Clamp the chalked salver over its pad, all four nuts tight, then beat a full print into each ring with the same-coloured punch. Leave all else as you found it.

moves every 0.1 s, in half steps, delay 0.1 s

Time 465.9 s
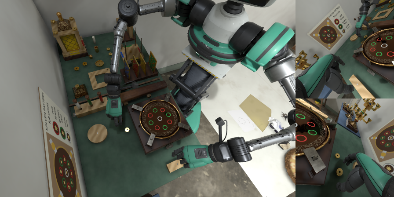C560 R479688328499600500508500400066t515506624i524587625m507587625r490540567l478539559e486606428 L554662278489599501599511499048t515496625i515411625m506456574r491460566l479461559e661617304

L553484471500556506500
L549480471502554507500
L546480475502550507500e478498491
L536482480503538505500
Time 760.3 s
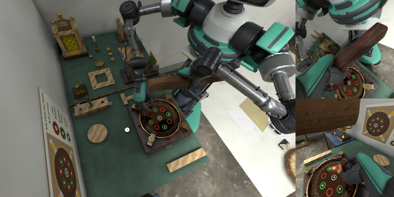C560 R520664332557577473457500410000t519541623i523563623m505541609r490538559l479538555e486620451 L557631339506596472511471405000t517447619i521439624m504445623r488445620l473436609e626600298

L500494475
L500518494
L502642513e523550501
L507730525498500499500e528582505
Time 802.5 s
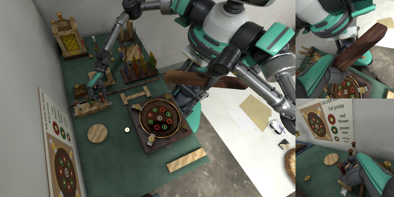C560 R454677349539571442417500444005t517532625i522565624m505540609r490538559l479538555e488620466 L573630339499596471483471406000t518447619i521438625m504445623r488445620l474436609e636602297

Rt501510499i499488496
Rt501513497i499488495
Rt501517495
Rt501521493
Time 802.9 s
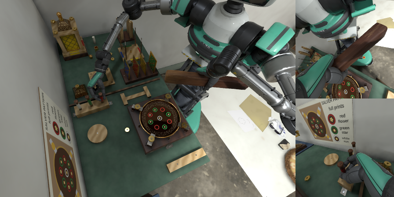C560 R454677349539571442417500444000t518536626i522559623m505540609r490538559l479538555e488620466 L573630339499596471483471406000t518447619i521438625m504445623r488445620l474436609e636602297

Rt501524490
Rt501525489
Rm500500501
hold
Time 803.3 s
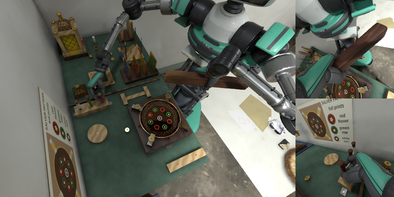C560 R454677349539572442417500444000t518540624i522562623m505540609r490538559l479538555e488620466 L573630339499596471483471406000t518447619i521438625m504445623r488445620l474436609e636602297

R500492500
R500482500 L501496503
R500464500t500500499 L501496504500498500500
R502448501t499501499m500499500 L501498504
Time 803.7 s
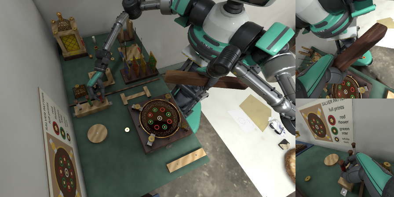C560 R454675349539572442417500444000t518541624i522562623m505540610r490538559l479538555e488620466 L573630339499596471483471406000t518447619i521438625m504445623r488445620l474436609e636602297

R504436499 L501498504500498500500
R509430499500498500500t499508498m500502502 L502498507500496500500
R520432498501496498500t500513496m500504503 L501498509502494501500
R533434496499494497500t501518495m500507505e498474512 L501498509502494501500
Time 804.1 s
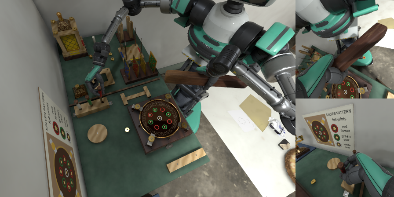C560 R455664349539572442417500444000t517535625i522558622m505538608r490538559l479538555e488616469 L573630340500596471484471406000t518447619i521438625m504445623r488445620l474436609e636602297

R546442494499492497500 L501498509500494500500
R554450494498490499500t501505499m499501501 L501498509500494500500
R563466493500488500500t501507498m500500501 L500498513499492502500
R568480492499486497500t501509496m500499501 L502498513501492503500
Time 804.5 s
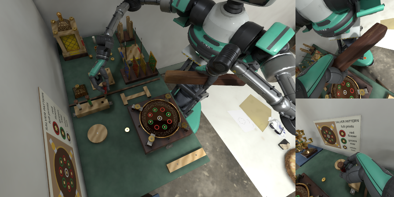C560 R465651348543571444421500439000t518537625i522559623m505540609r490538559l479538555e488612471 L573630342502596471489471405000t518447619i521438625m504445623r488445620l474436609e636601297

R571490489499486497500t501514494 L501498515502492501500
R573496489499486497500t501518492m500502503 L502498513502490501500
R574498490499486497500t501522491m500504504 L501498515500490500500
R574500492499486497500 L501498515500490500500
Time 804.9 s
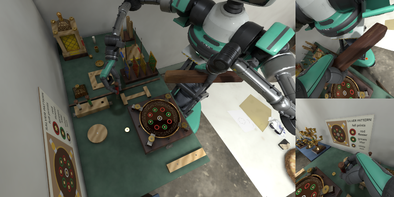C560 R480649346550570448427501431000t518537624i522558622m504539609r490538559l479538555e488611472 L573630345503596471496471404000t518447619i521438625m504445623r488445620l474436609e636602297

R572500491499486497500 L501498515500490500500
R572498491498486499500 L500498513500490500500
R573498489498486499500 L500498513502492501500
R574498490499486497500e495500488 L503500511502494501500
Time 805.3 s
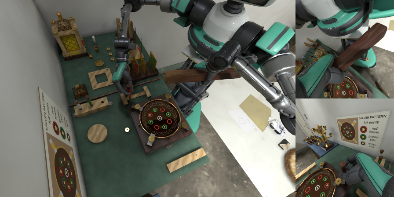C560 R495649345555569453434501425000t519538624i522560623m505540610r490538559l479538555e488612471 L573631347505596471502471404000t518447619i521438625m504445623r488445620l474436609e636601297

R574500490501486498500 L503498509499494502500
R573498489501488498500 L501498509499494502500
R573498489499488497500 L499496508502494501500
R572500491499486497500 L500498506
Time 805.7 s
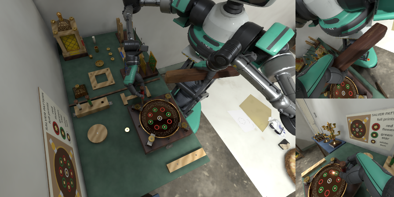C560 R510649343560568458441502419000t519538624i522560623m505540610r490538559l479538555e487613468 L574631349506596471506471405000t518447619i521438625m504445623r488445620l474436609e636601297

R572504491498486499500 L501498504500498500500
R572512491498486499500 L501498504500498500500
R569522493499488497500 L501496504
R563532493499488497500 L501496504500498500500
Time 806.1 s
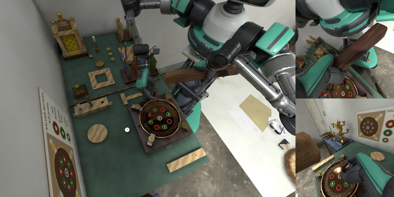C560 R525651341564567463450501414000t519538624i522560623m505540610r490538559l479538555e487616464 L574631350507596472508471405000t518447619i521438625m504445623r488445620l474436609e636601297

R555536492500490500500 Le504490499
R546534494500492500500
R532524498
R519516500498496499500
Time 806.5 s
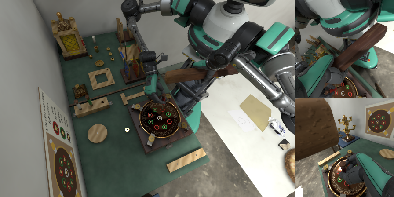C560 R536658340567567468455502411000t519538624i522560623m505540610r490538559l479538555e487621459 L574631350507596471509471405000t518447619i521438625m504445623r488445620l474436609e636600297

R509506499
hold
hold
hold
R499498502502500501500
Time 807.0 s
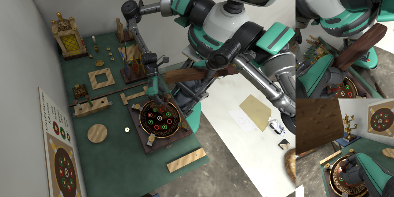C560 R537660340568566468457501410000t519538624i522560623m505540610r490538559l479538555e488623458 L574631350507596472509471405000t518447619i521438625m504445623r488445620l474436609e636600297

R501498503503500503500
R501502503508500509500
R502504501511500512500
R504506501510500514500
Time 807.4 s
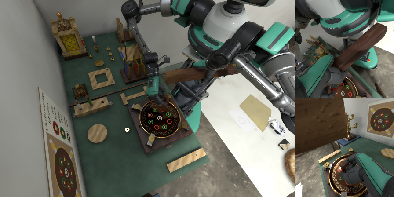C560 R537660340565570470456503410000t519538624i522560623m505540610r490538559l479538555e487623457 L574631350507596472509471405000t518447619i521438625m504445623r488445620l474436609e636600297

R504506501510500514500
R501504503509500511500
hold
R501500503503500503500
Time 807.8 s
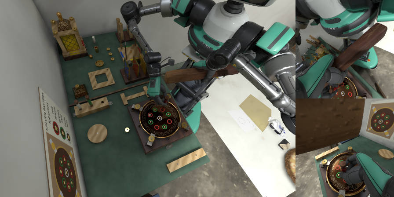C560 R537662340559577475456505410000t519538624i522560623m505540610r490538559l479538555e487623454 L574631350507596472509471405000t518447619i521438625m504445623r488445620l474436609e636600297

hold
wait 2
R500500500
R500502500
R500506500
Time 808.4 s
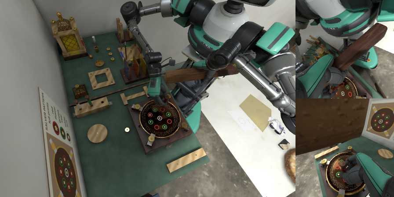C560 R538662341558578476456505410000t519538624i522560623m505540610r490538559l479538555e487623454 L574631350507596472509471405000t518447619i521438625m504445623r488445620l474436609e636600297

R500506500
R500506500
R502506501
R501506503
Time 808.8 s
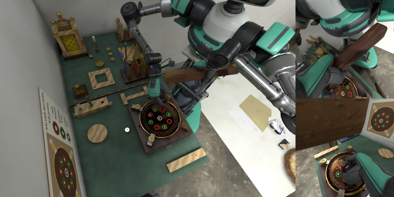C560 R537663340558578476456505410000t519538624i522560623m505540610r490538559l479538555e487623453 L574631350507596472509471405000t518447619i521438625m504445623r488445620l474436609e636600297

R499506502
R499506502500500500500
L500498500
hold
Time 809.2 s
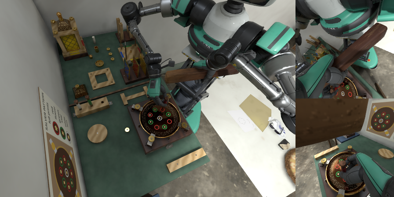C560 R538664341558577475456505410000t519539624i522561623m505540610r490538559l479538555e487623454 L574631350507596472509471405000t518447619i521438625m504445623r488445620l474436609e636600297

hold
hold
L499496483501500503500
L500494466
L499494456
